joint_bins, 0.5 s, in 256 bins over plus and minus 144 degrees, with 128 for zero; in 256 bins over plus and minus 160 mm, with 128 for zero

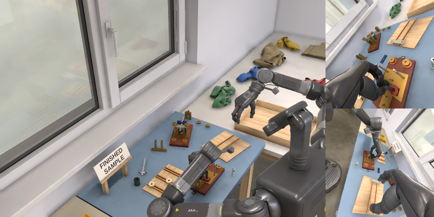R joints 125 66 -100 99 128 -75 -42, 448 -266 190, 0 0 -100, 26 96 0, 69, tips 15 5 125, 24 88 125, 6 89 125, -10 40 66, -22 39 59. L joints 75 30 -64 125 47 -94 55, 442 40 57, 3 3 -100, -91 41 -2, 20, tips 15 -28 124, 24 -63 125, 6 -63 126, -10 -43 56, -22 -42 51. Torso joints 217. Base. Camera -361 931 1167, 64 -54 -54, -67 -75 -4

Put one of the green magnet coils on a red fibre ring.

128 128 128 128 128 128 128 184 128 128 128 128 128 128 128 128 128 128 128 128 128 128 128 128 128 128 128 128 128 128 62 127 143 132 129 121 130 128 119 131 128 128 128 128 128 128 128 128 128 128
